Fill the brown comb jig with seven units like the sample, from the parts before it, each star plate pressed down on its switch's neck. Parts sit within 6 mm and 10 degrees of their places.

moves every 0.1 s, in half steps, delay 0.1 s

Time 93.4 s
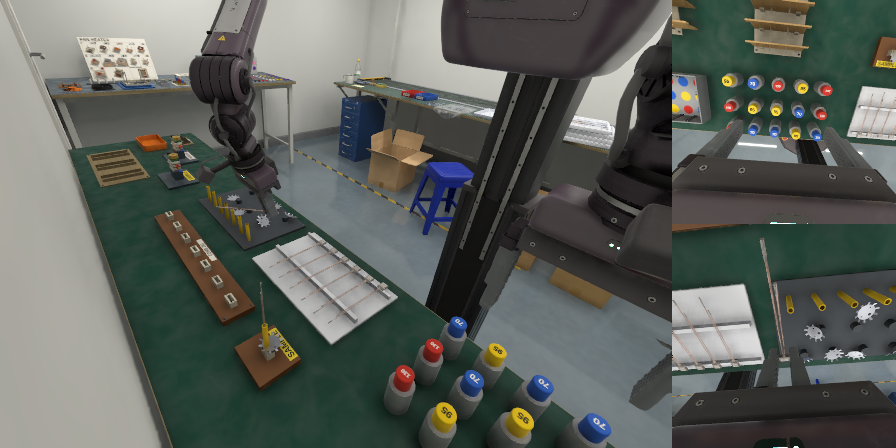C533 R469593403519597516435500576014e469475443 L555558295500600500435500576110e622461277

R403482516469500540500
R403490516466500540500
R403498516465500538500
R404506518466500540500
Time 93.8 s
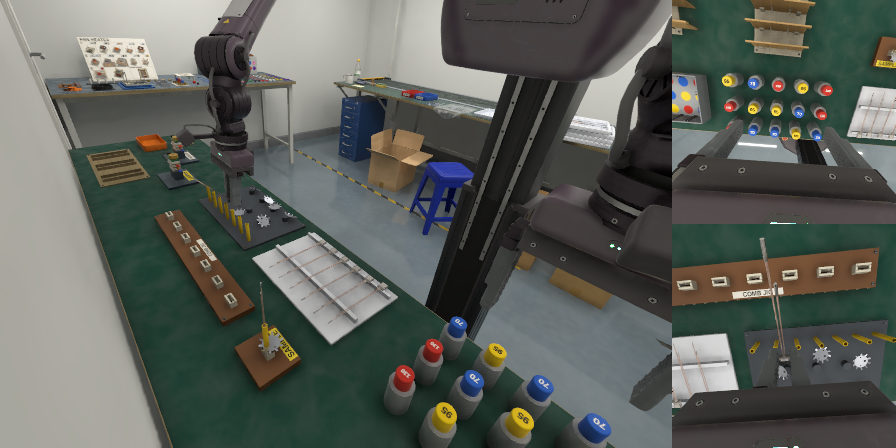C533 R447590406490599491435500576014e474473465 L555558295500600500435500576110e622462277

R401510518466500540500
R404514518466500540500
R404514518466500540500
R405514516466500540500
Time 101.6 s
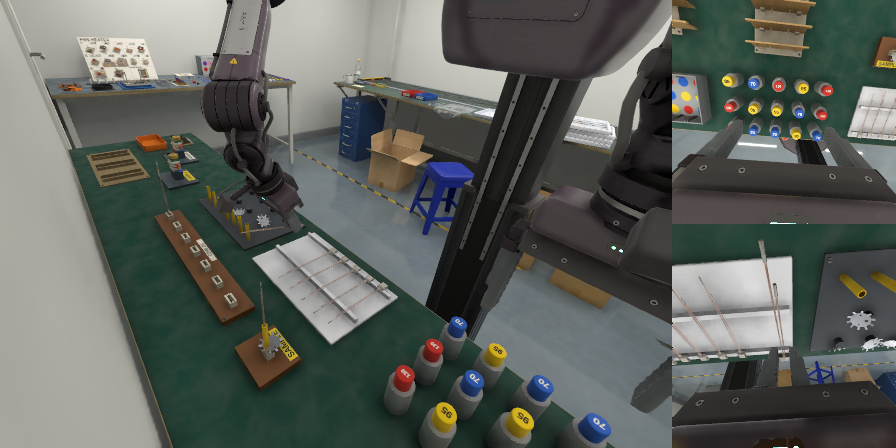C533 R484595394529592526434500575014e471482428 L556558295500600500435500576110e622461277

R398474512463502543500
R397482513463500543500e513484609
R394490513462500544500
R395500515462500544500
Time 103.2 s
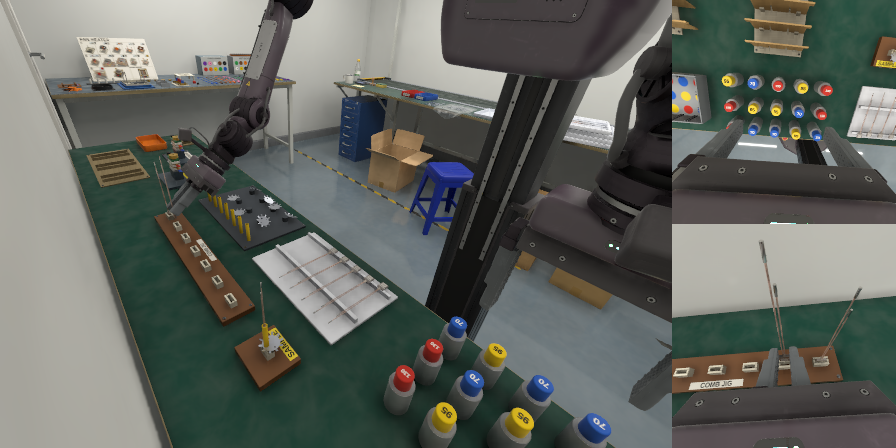C533 R416595402442564450435500576014e478485469 L555558295500600500435500576110e622461277

R503504500
R503514500503500500500
R503520500
R501520501
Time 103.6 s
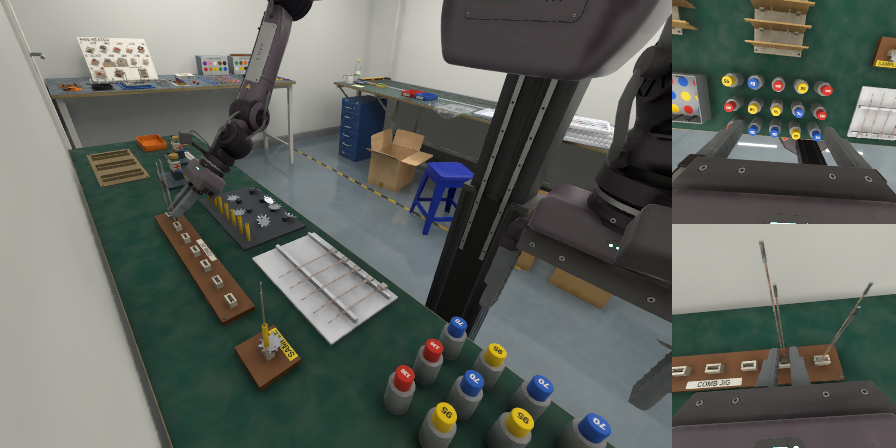C533 R416597402442565451435500576014e478486468 L555558295500600500435500576110e622461277

R501518499501498499500
R503516500
R503512503500500500510
R501504501500500500509
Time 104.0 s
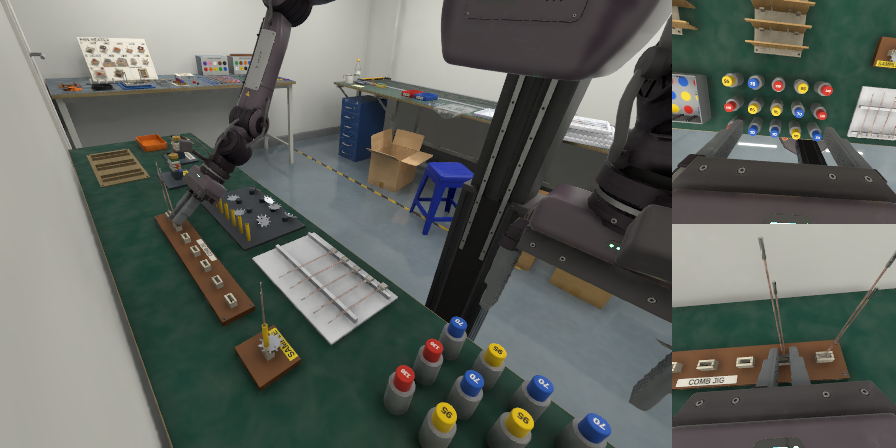C533 R416602402443566451435500576014e477489465 L555558295500600500435500576110e622461277

hold
hold
hold
hold
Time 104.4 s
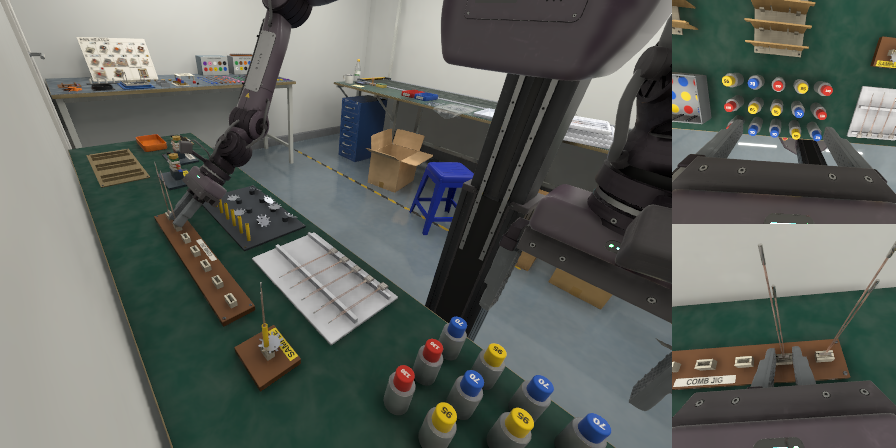C533 R416602402443566451435500576023e477489465 L555558295500600500435500576110e622461277

hold
hold
R513488507e509498520
R526478517e514488537
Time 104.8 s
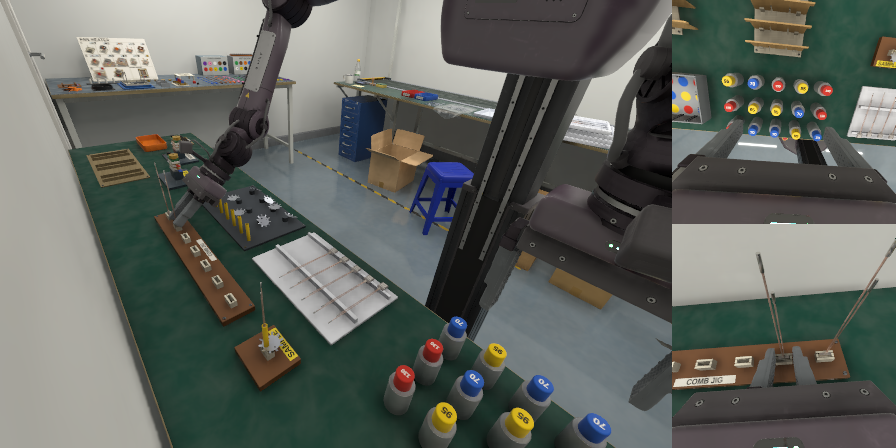C533 R416602402443566451435500576023e477489465 L555558295500600500435500576110e622461277

R550466521507500493500
R572460512513500484500
R586466495521500473500
R597476478529500464500
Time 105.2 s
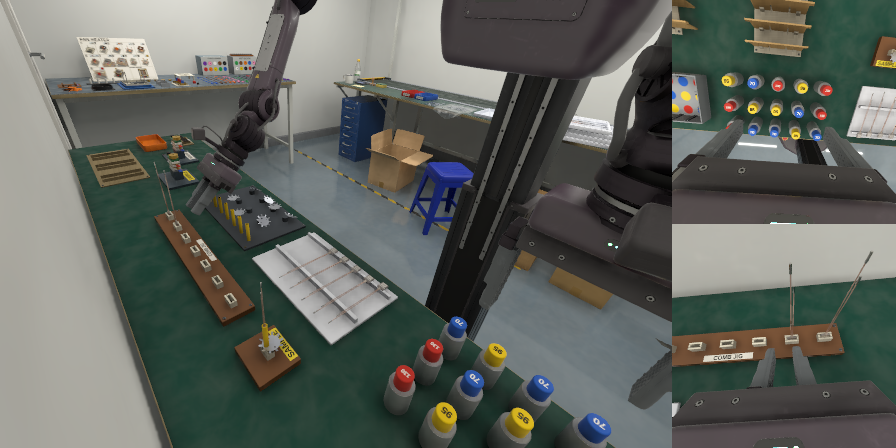C533 R428595406449574456435500576023e481482476 L555558295500600500435500576110e622461277

R600478470534500460500
R600480472535500459500
R600486472535500459500
R602492474535500459500
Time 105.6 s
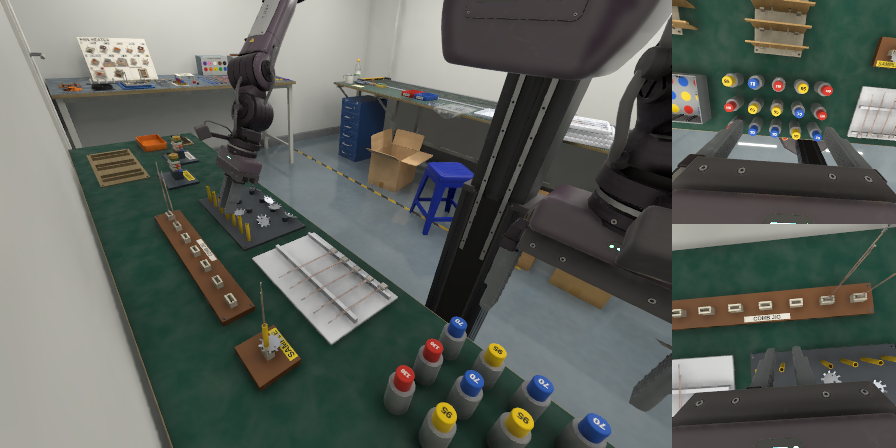C533 R450591400474594477435500576023e480477476 L555558295500600500435500576110e622461277

R603496475535500459500e460508404
R602500474535502459500
R602506474537502460500
R603512475535500459500
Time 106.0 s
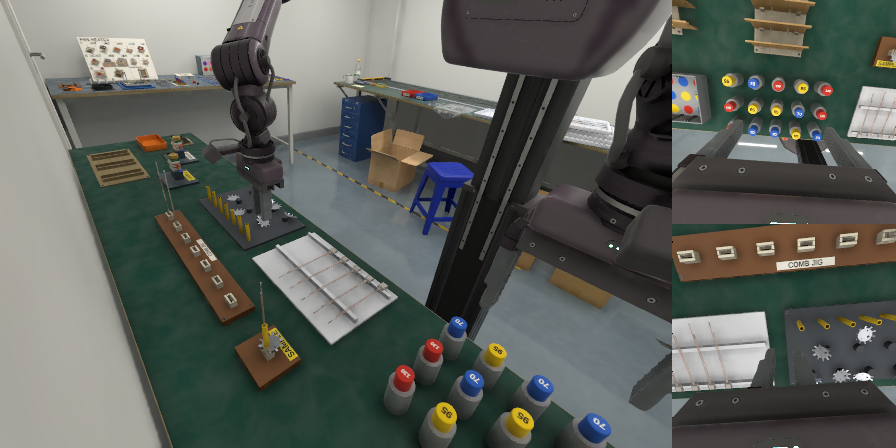C533 R469591395500600499435501576023e472479457 L555558295500600500435500576110e622461277

R602512474534500460500
R602512474534500460500e508528370
R600512475532500462500e518520363
R589510475529500464500e530518370
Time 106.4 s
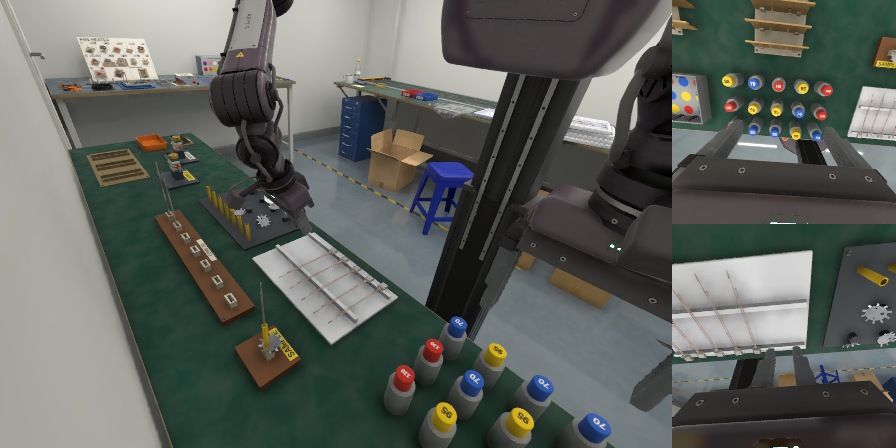C533 R494594389533590528435500576023e471486432 L555558295500600500435500576110e622461277

R568508483524500473500e535516402
R544504490514500483500e526514436
R521502498506500491500
R506500503
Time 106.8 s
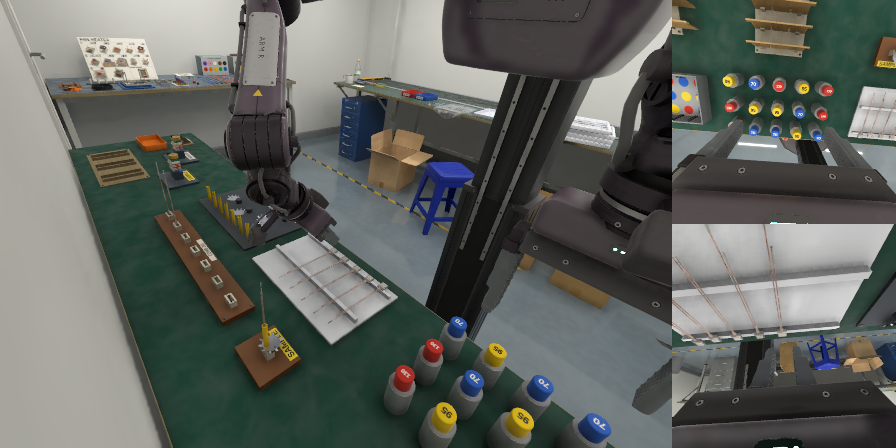C533 R507596385548577541435500576023e477489410 L556558294500600500435500576110e622461277

hold
hold
hold
hold
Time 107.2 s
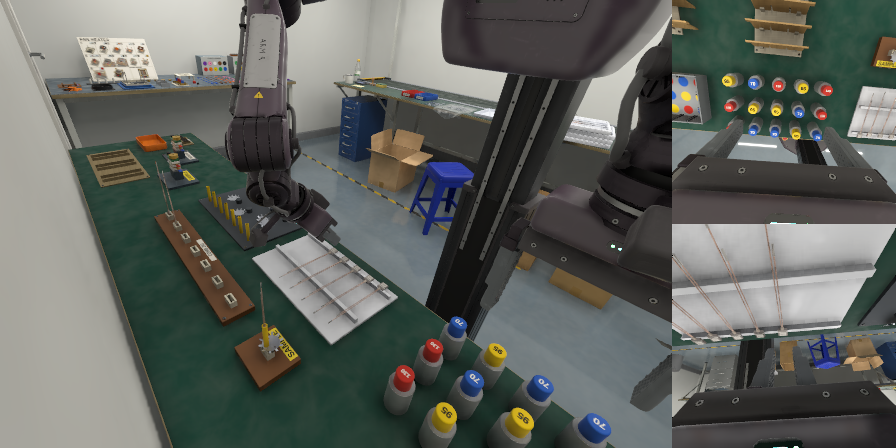C533 R507596385549577541435500576023e478490410 L556558295500600500435500576110e622461277

hold
R500500506
hold
hold
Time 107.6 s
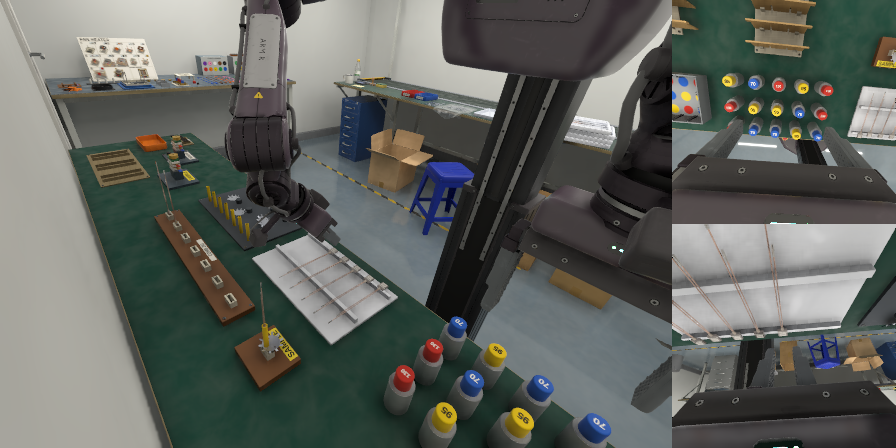C533 R507596385549577541435500576023e478490410 L556558295500600500435500576110e622461277

hold
hold
R500508503
R501520501501500499500
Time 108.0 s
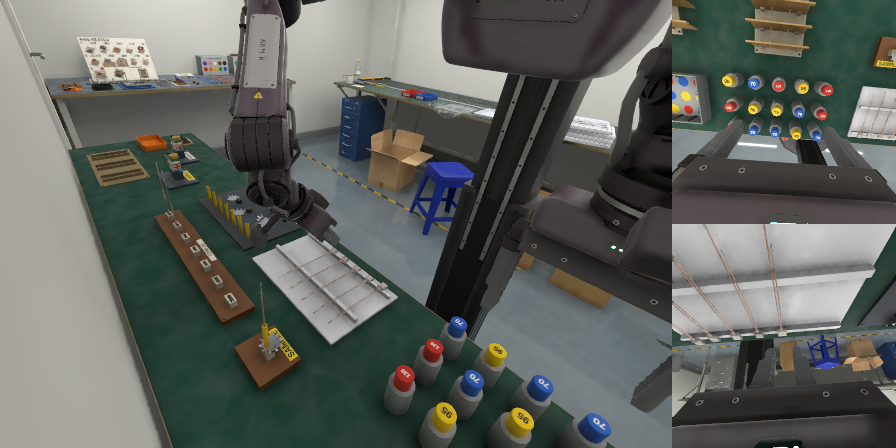C533 R507596385548577541435500576023e478490410 L556558295500600500435500576110e622461277

R501534501
R501542501501500499500
R501536501
R500524503500500500486
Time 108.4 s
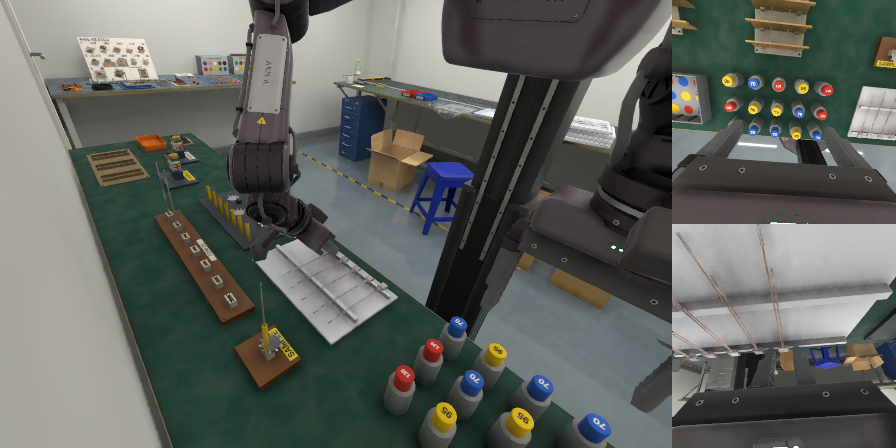C533 R507604385550576542435500576023e481495406 L556558295500600500435500576110e622461277

R500510503
hold
hold
hold
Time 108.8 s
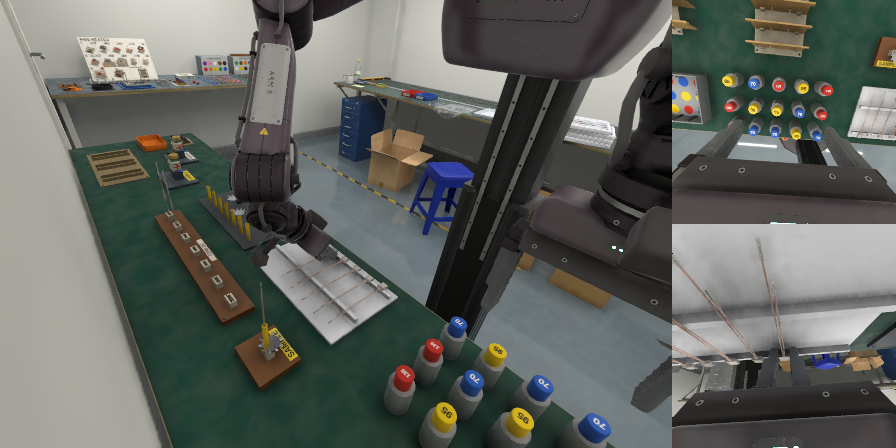C533 R507607385549576542435500576014e483497404 L556558295500600500435500576110e622461277

hold
R500496503500500500495
R500484503
R496468504497500503500
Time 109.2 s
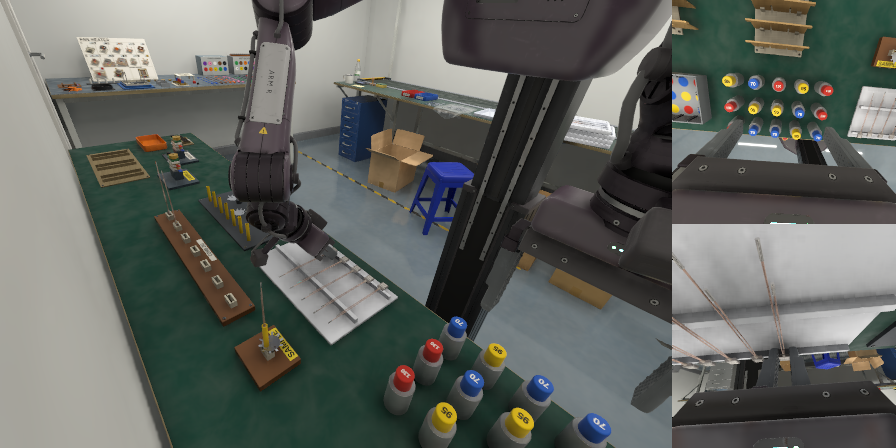C533 R507606385549576542435500576014e483497405 L556558295500600500435500576110e622461277

R465458507487500516500
R429456512476500530500
R410460512466500537500
R402466511463500540500
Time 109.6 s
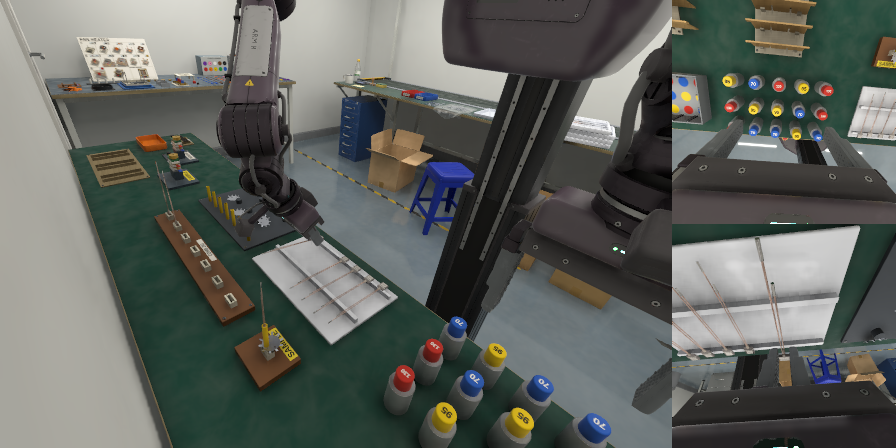C533 R496597386536588532435500576014e475487416 L556558295500600500435500576110e622461277

R400470511463500543500
R400474511465500544500
R401482509464500545500
R400490508462500544500
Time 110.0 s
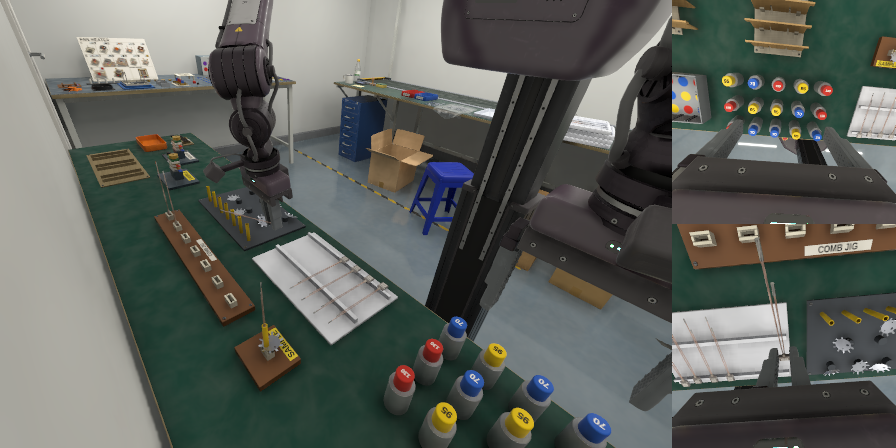C533 R474591388505600505435500576014e469476440 L556558295500600500435500576110e622461278

R398498509462500544500
R398506512462500544500
R400512511462500544500e529526573
R397516511462500544500e527536555
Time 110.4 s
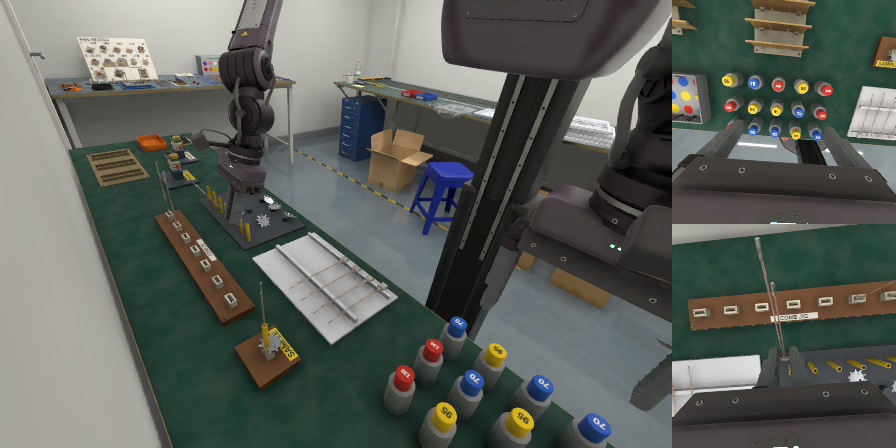C533 R451591389473593476435500576014e473475461 L556558295500600500435500576110e622461277

R398516512462500544500
R405514510465500541500
R431510508473500533500e507544493
R459508502483498523500e506536491
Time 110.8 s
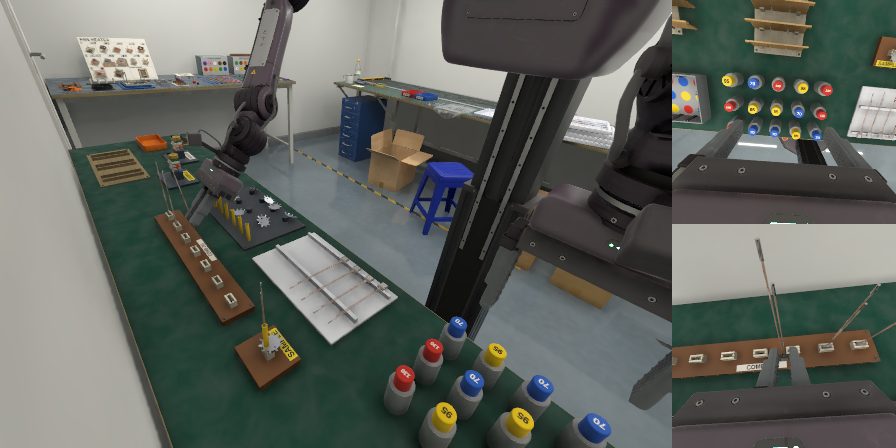C533 R431594392449574456436500577014e477482469 L555558295500600500435500576110e622461277

R482506502492498511500
hold
hold
hold
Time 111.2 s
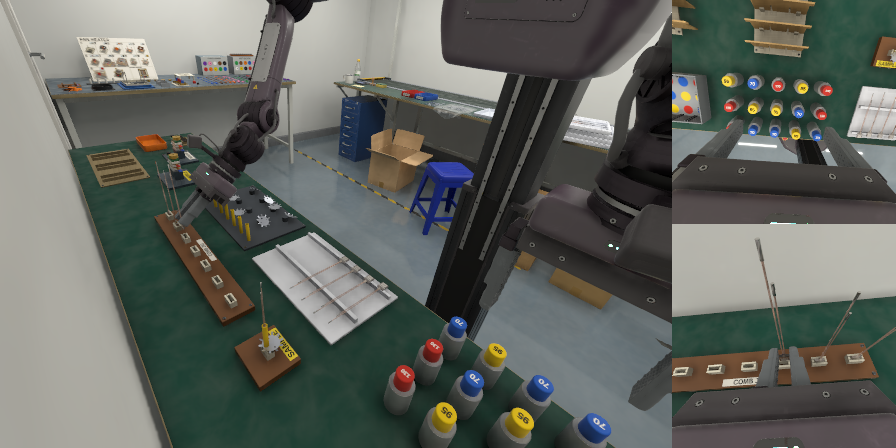C533 R425595392442564450435500576014e478487468 L555558295500600500435500576110e622461277

hold
hold
R504498499
hold
hold
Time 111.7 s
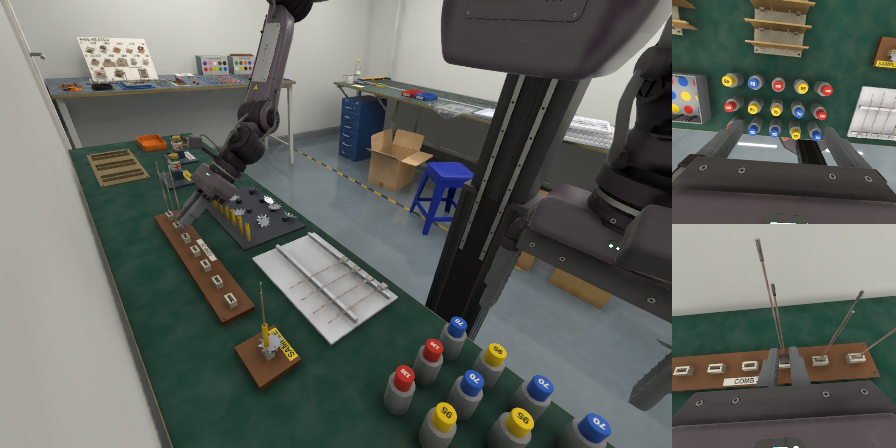C533 R425595392442565450435500576014e478487468 L555558295500600500435500576110e622461277

hold
R501508499
R501520499501500499500
R501524499
R501520499
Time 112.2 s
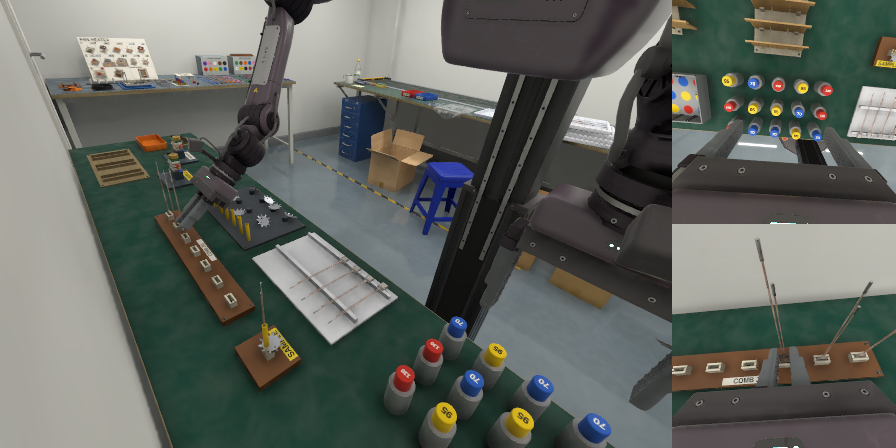C533 R425598391442565451435500576014e478488466 L555558295500600500435500576110e622461277

R503516500
R501512501500500500510
R503506500500500500509
hold
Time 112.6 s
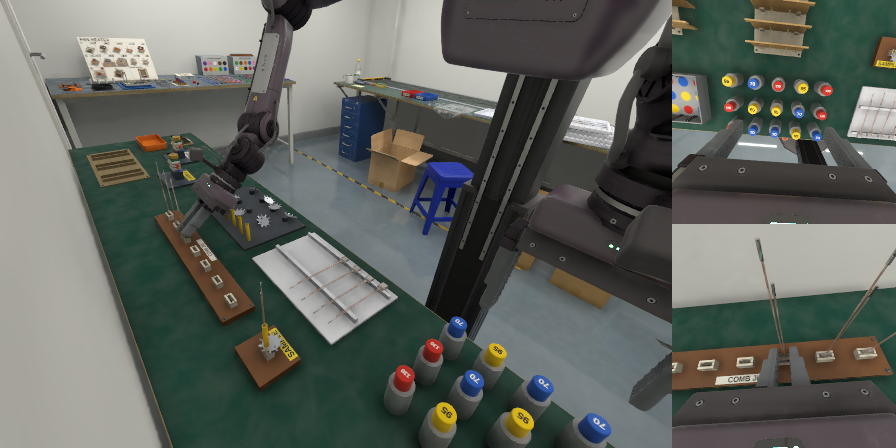C533 R425601391443565451435500576014e477491464 L555558295500600500435500576110e622461277

hold
hold
hold
R501498501
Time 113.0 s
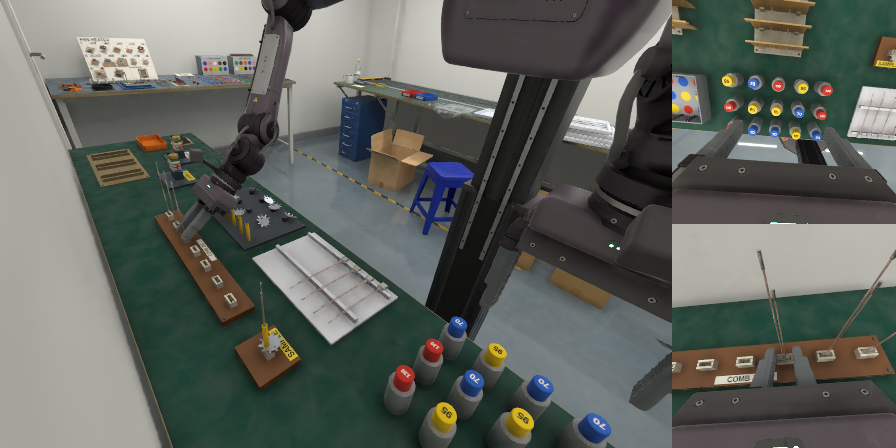C533 R425602391443565451435500576023e477491464 L555558295500600500435500576110e622461277

hold
hold
hold
hold
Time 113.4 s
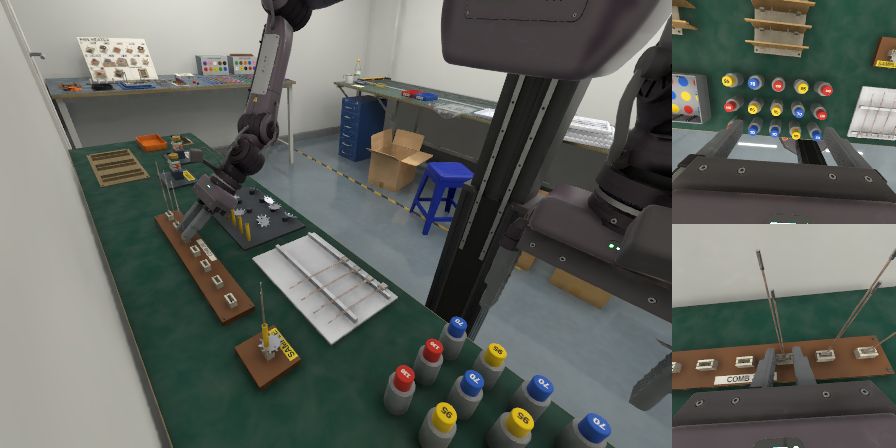C533 R425602391443566451435500576023e477491464 L555558295500600500435500576110e622461277

hold
hold
R501498501
hold
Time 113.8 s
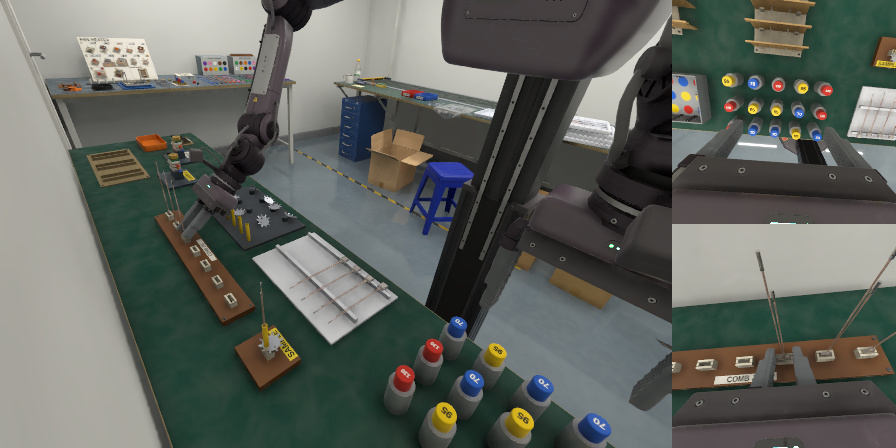C533 R425602391443566451435500576023e477491464 L555558295500600500435500576110e622461277

hold
hold
R511488508
R524478515501500499500
R545468520504500493500
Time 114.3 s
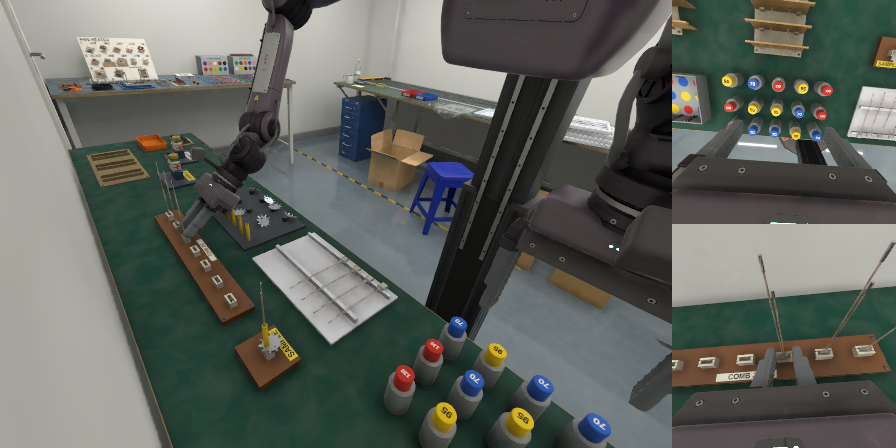C533 R426601392443566451435500576023e478490465 L555558295500600500435500576110e622461277

R565462517511500486500
R583466501522500474500
R593474482529500464500
R597480475532500462500
